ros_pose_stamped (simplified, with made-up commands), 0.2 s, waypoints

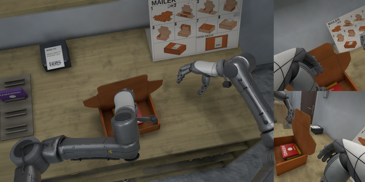R 630 -376 179, -19 34 -92, 74 67 10, 75, tips 11 6 134, 25 97 135, 6 97 135, -11 97 131. L 571 -134 238, 12 -20 -97, -99 -8 -11, 36, tips 14 -25 134, 25 -76 136, 7 -77 135, -11 -77 132. Base. Camera 162 -68 1298, 40 -8 -91, -20 -98 0
right_pose: {position: {x: 0.6301, y: -0.3762, z: 0.1788}, orientation: {x: -0.388, y: -0.899, z: -0.123, w: 0.160}}
right_gripper: {position: 0.0747}
right_thumb: {thumb_x: 0.0112, thumb_y: 0.0057, thumb_z: 0.1342}
right_index: {index_x: 0.0248, index_y: 0.0966, index_z: 0.1354}
right_middle: {middle_x: 0.0064, middle_y: 0.0966, middle_z: 0.1354}
right_ring: {ring_x: -0.0114, ring_y: 0.0973, ring_z: 0.1312}
left_pose: {position: {x: 0.5708, y: -0.1340, z: 0.2378}, orientation: {x: 0.726, y: -0.678, z: 0.112, w: 0.030}}
left_gripper: {position: 0.0359}
left_thumb: {thumb_x: 0.0143, thumb_y: -0.0245, thumb_z: 0.1342}
left_index: {index_x: 0.0246, index_y: -0.0764, index_z: 0.1357}
left_middle: {middle_x: 0.0066, middle_y: -0.0769, middle_z: 0.1352}
left_ring: {ring_x: -0.0110, ring_y: -0.0771, ring_z: 0.1315}
base: {forward: 0.0000, left: 0.0000, turn_left: 0.000}

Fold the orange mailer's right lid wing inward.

right_pose: {position: {x: 0.6380, y: -0.3698, z: 0.1814}, orientation: {x: -0.423, y: -0.867, z: -0.158, w: 0.209}}
right_gripper: {position: 0.0753}
right_thumb: {thumb_x: 0.0110, thumb_y: 0.0054, thumb_z: 0.1341}
right_index: {index_x: 0.0248, index_y: 0.0967, index_z: 0.1353}
right_middle: {middle_x: 0.0064, middle_y: 0.0965, middle_z: 0.1355}
right_ring: {ring_x: -0.0114, ring_y: 0.0971, ring_z: 0.1312}
left_pose: {position: {x: 0.5801, y: -0.1414, z: 0.2701}, orientation: {x: 0.721, y: -0.675, z: 0.141, w: 0.063}}
left_gripper: {position: 0.0360}
left_thumb: {thumb_x: 0.0144, thumb_y: -0.0240, thumb_z: 0.1341}
left_index: {index_x: 0.0247, index_y: -0.0758, index_z: 0.1354}
left_middle: {middle_x: 0.0066, middle_y: -0.0759, middle_z: 0.1352}
